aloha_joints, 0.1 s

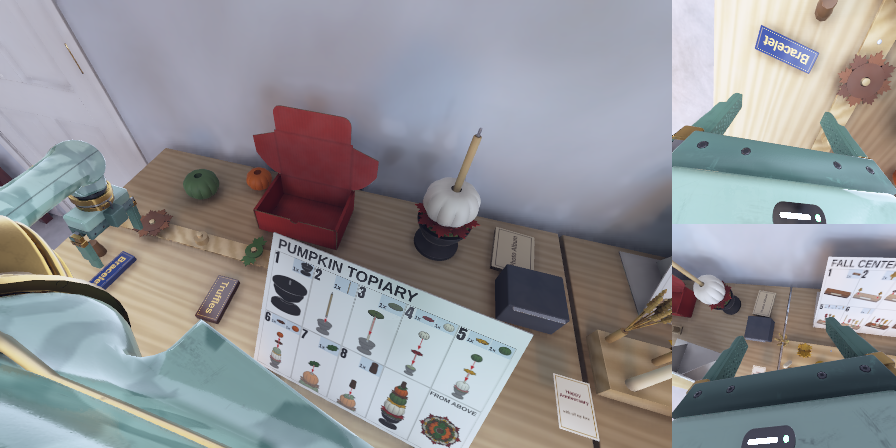R joints 89 61 -76 84 -104 72 -34, 598 -346 1209, 53 36 -76, 57 -82 0, 110. L joints -27 57 31 78 90 -105 -66, 190 678 912, -14 6 -99, 95 30 -12, 110. Torso joints 443. Base. Head 33 50. Camera 100 42 1476, 54 35 -77, 54 -84 0
[-0.478, 0.995, 0.549, 1.353, 1.564, -1.836, -1.160, 1.00, 1.550, 1.071, -1.320, 1.468, -1.820, 1.255, -0.591, 1.00, 0.443, 0.000, 0.000, 0.000, 0.575, 0.871]

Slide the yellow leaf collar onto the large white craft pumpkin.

[-0.412, 1.015, 0.486, 1.230, 1.574, -1.835, -1.178, 1.00, 1.550, 1.071, -1.320, 1.468, -1.819, 1.256, -0.592, 1.00, 0.443, 0.000, 0.000, 0.000, 0.575, 0.871]
